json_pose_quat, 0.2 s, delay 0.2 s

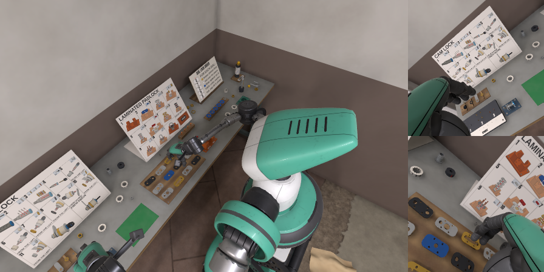R 496 3 139, 1 -1 -100, 100 0 1, 64, tips 15 6 124, 24 84 126, 6 87 125, -10 40 66, -22 39 59. L 328 498 381, 0 0 -100, -100 0 0, 96, tips 15 12 123, 21 -106 124, 4 -106 125, -13 -107 122, -28 -104 102. Base. Camera 11 466 1127, 36 -52 -77, -82 -57 0
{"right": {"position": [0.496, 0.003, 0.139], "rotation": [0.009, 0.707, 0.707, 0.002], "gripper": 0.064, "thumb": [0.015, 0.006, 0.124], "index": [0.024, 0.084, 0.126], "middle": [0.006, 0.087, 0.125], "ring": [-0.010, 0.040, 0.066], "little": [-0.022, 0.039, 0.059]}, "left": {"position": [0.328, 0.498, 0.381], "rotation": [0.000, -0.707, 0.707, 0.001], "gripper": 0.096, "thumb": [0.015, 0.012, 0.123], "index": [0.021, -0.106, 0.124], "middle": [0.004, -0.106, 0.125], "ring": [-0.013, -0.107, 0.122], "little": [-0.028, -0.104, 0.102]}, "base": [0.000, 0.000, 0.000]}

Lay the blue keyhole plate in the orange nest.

{"right": {"position": [0.528, 0.027, 0.066], "rotation": [0.018, 0.707, 0.707, 0.009], "gripper": 0.042, "thumb": [0.015, 0.017, 0.124], "index": [0.024, 0.075, 0.126], "middle": [0.006, 0.075, 0.125]}}
